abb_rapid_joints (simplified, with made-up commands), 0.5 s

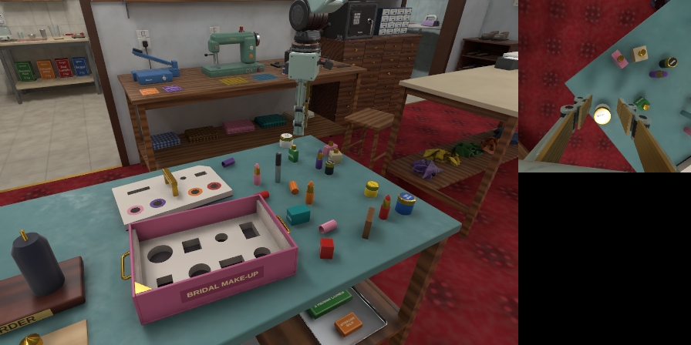R joints -8 68 59 0 54 -37, 1041 143 88, 0 0 -100, -71 70 0, 61. Torso joints 235. Camera 228 739 478, 76 -41 -50, -47 -88 0
MoveAbsJ [-8.0,67.5,59.0,0.0,53.6,-37.2], v10, fine, tool0;
g_MoveTo 61.4;
Set_torso [234.8];

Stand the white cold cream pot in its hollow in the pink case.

MoveAbsJ [-9.6,72.0,48.7,-0.1,59.4,-35.6], v100, fine, tool0;
